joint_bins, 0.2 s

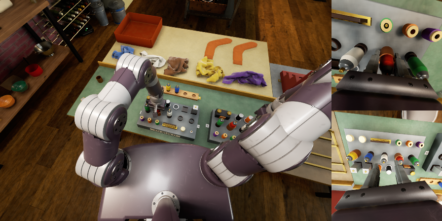R joints 51 12 33 106 0 28 -52, 269 -451 231, 1 -1 -100, -1 100 -1, 41. L joints -22 37 41 83 -1 17 7, 413 46 86, 2 0 -100, 27 96 0, 38. Torso joints 809. Base. Head 0 62. Camera 5 -2 865, 47 0 -88, 0 -100 0

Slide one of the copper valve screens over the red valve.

128 128 128 128 128 128 128 111 128 126 127 129 132 130 125 134 128 128 128 128 128 128
